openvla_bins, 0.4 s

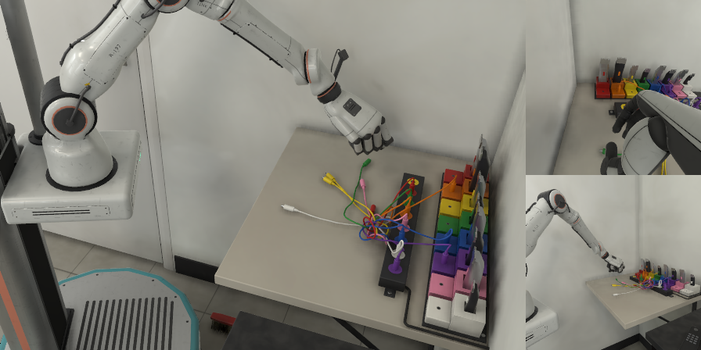R 292 -88 1518, 28 54 79, 71 44 -55, 9, tips 24 44 154, 25 89 157, 9 61 105, -14 57 94, -30 56 85. Base. Camera 919, 2 -79 -61

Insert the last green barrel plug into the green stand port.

128 152 144 126 127 128 17 128 128 128 128 128 128 128 128 128 128 128 128 128 128 128 128 128 128
